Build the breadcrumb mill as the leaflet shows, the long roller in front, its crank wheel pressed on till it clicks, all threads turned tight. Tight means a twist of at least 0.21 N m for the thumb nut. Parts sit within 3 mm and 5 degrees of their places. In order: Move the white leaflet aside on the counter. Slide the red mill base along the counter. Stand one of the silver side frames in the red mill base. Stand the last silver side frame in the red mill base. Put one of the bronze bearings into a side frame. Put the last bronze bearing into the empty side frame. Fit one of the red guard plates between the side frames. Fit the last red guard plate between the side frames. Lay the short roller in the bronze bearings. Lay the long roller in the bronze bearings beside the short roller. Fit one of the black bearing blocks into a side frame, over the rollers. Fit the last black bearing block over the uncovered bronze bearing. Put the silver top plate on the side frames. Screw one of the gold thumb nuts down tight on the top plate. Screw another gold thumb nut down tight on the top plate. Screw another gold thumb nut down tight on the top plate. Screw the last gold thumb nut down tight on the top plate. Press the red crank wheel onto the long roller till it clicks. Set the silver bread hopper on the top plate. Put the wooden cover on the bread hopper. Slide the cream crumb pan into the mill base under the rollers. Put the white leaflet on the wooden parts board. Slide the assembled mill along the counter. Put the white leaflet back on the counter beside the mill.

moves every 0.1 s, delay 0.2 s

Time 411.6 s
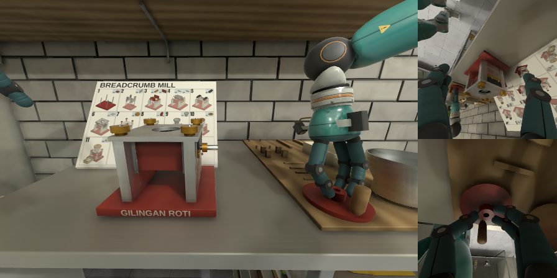C514 R558535308506597477597500526023t500476645i512519647m488515647e614451287 L437496292535591524444500583126t500575646i512426646m488426647e377450215 E480514

hold
Ri500493499
hold
hold
Ri500493499
Ri500492499
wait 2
Ri500491498
hold
Rt500500501
hold
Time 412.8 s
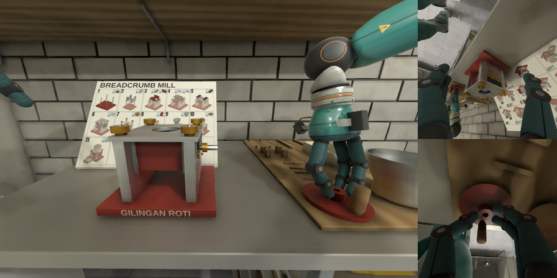C514 R558535308506597477597500526023t500476645i512517648m488515647e614451287 L437496292535591524443500583126t500575646i512426646m488426647e377450215 E480514

Ri500492499
Rt500507497i500493497m500495498
Rt500520492i500484493m500485494
Rt500531485i500475487m500477489
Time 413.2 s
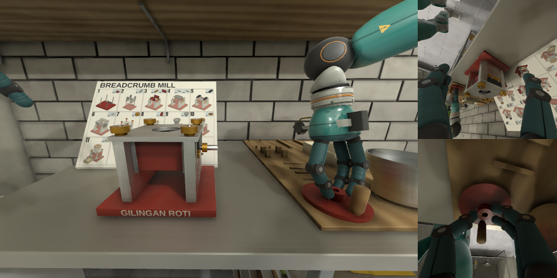C514 R558535308506597477597500526022t500475646i512515648m488514647e614451287 L437496292535591524444500583126t500575646i512426646m488426647e377450215 E480514

Rt500533483i500471485m500478489
R500500500t500529486i500475488m500482491
R499493500500502501500t500531484i500473487m500480490e501494497
R498485501500506501500t500529486i500475488m500482491
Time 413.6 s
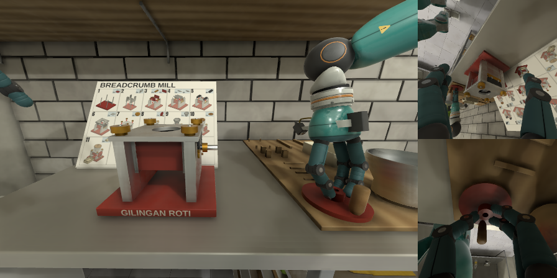C514 R558535308506597477597501526016t500478645i512513646m488509645e614451287 L437496292535591524444500583126t500575646i512426646m488426647e377450215 E480514

R496484501501513501500t500523490i500478490m500486493
R494488501501521501500t500520492m500489495
R491492502501528502500t500523490i500474488m500487494
R489494502500531502500t500526488i500472486m500484493
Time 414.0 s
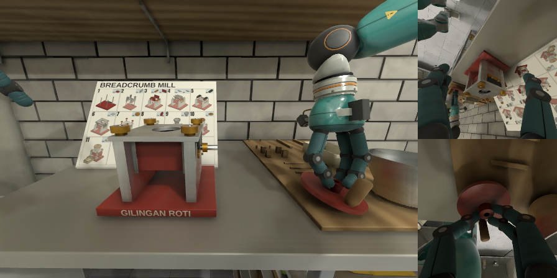C514 R556530308500597477600502508014t500480644i512515647m488508644e616449284 L437496292535591524444500583126t500575646i512426646m488426647e377450214 E480514

R489495502499532502500t500529486i500470484m500482491
R489496502498532502500
R490497501497532502500i500469484
R490497501496532502500t500528486
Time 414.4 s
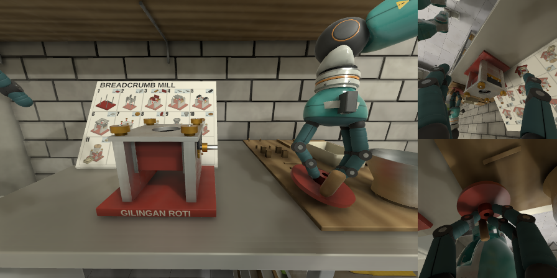C514 R551527309484597479590505456014t500480644i512515647m488507645e618449282 L437496292535591524443500583126t500575646i512426646m488426647e377450214 E480514

R490497501495532503500e504496494
R490497501494532503500
R491497502493531503500
R491497501492531503500
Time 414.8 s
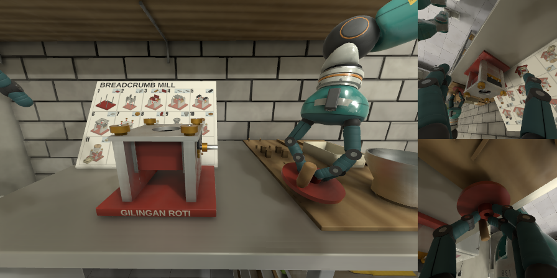C514 R547526310472594482564504423014t500480644i512515647m488507645e620448279 L437496292535591524443500583126t500575646i512426646m488426647e377450215 E480514

R492498501491531504500
R492498501490531504500
R492498501489530504500
R491498501488529504500
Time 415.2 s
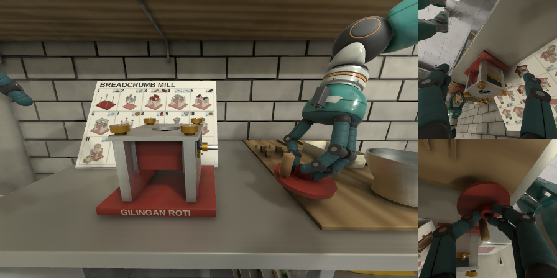C514 R542525311457589485518492402014t500480644i512515647m488507645e623448277 L437495292535591524443500583126t500575646i512426646m488426647e377450215 E480514

R492498501486529504500
R492498501485529505500
R492498501485528505500
R491498501484527505500
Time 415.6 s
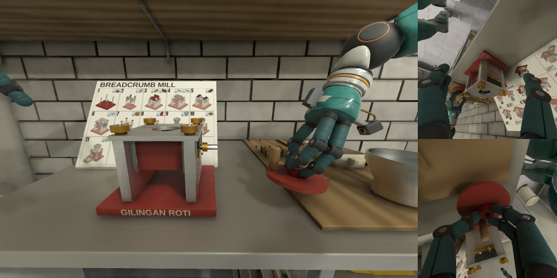C514 R538524311445583488477472407014t500480644i512515647m488507645e624449275 L437495292535591524443500583126t500575646i512426646m488426647e377450214 E480514

R491498501483527506500
R492498501482526506500i500469483
R492498501481525506500
R491498501481525506500
